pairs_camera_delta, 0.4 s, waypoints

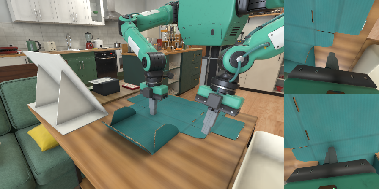R 47 73 634, 1 94 35, 73 23 -64, 0. L 191 104 446, -23 93 28, 70 36 -62, 0. Base. Camera 303, -2 -94 -35

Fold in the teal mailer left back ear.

R: position x=-1 y=+7 z=+2 rotation rx=-0.1 ry=+0.0 rz=+0.0 | L: position x=+34 y=+21 z=+28 rotation rx=+3.3 ry=+3.1 rz=-13.9 grip=+1 | base forward=+0 left=+0 turn_left=+0.0
